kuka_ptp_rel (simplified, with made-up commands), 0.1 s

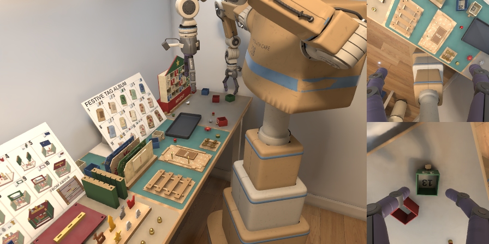R joints -38 104 -69 103 18 -1 -22, -1 -596 68, 0 1 -100, -45 89 1, 57, tips 0 -37 146, 0 36 147. L joints 124 -13 -101 75 -80 36 -91, 348 -10 380, 0 0 -100, 0 -100 0, 126, tips 0 75 146, 0 -74 147. Torso joints 623. Base. Camera 473 807 679, -10 -86 -49, -99 14 -5

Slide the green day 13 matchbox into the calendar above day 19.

R: PTP_REL {A1 0.34, A2 -1.79, A3 1.20, A4 -1.49, A5 -1.64, A6 -0.01, A7 -0.52}
R: GRIP(55.3)
R: SET_thumb({thumb_x 0.0, thumb_y 2.3, thumb_z 0.1})
R: SET_index({index_x 0.0, index_y -2.6, index_z 0.0})
L: PTP_REL {A1 -0.02, A2 0.06, A3 -0.02, A4 0.02, A5 0.01, A6 -0.01, A7 -0.04}
